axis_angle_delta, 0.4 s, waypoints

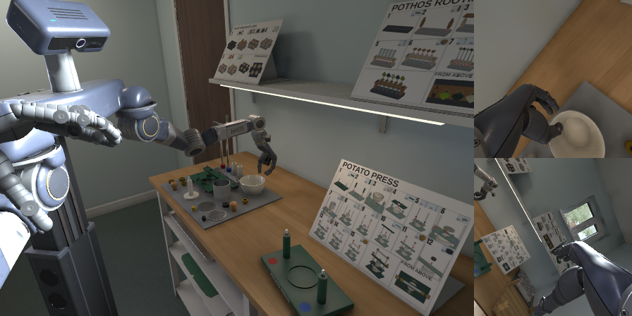R 321 -359 539, 67 23 -71, 36 74 58, 96, tips 15 -12 123, 21 106 124, 4 106 125, -13 107 122, -28 104 102. L 428 633 103, -34 -20 -92, -80 -46 39, 22, tips 15 -28 124, 24 -65 126, 6 -66 125, -10 -40 66, -21 -39 60. Base. Camera 569 -629 675, -19 91 -37, 98 18 -6

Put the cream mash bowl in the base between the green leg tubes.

right position: -0.1 0.0 0.0
left position: -0.1 0.1 -4.4; rotation: 0.06 0.18 -0.98 0.5; gripper: 2.2; thumb: 0.0 0.0 0.0; index: 0.0 0.0 -0.1; middle: 0.0 0.0 0.0; ring: 0.0 0.0 0.0; little: 0.0 0.0 0.0
base: 0.0 0.0 0.0
